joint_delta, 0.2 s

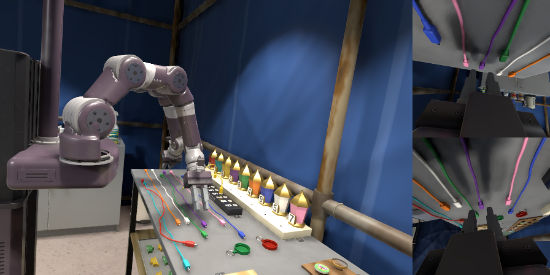R joints -25 35 42 80 -45 51 -28, 423 -159 880, 0 -61 -80, 100 0 0, 23. L joints 3 35 45 80 -73 48 -27, 434 367 879, -2 71 -71, -100 -2 0, 22. Torso joints 734. Base. Camera 81 -902 1223, 40 91 -12, 91 -39 12

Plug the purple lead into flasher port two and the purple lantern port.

R499502499500503501498500 L501500500500500499500500 B500500500
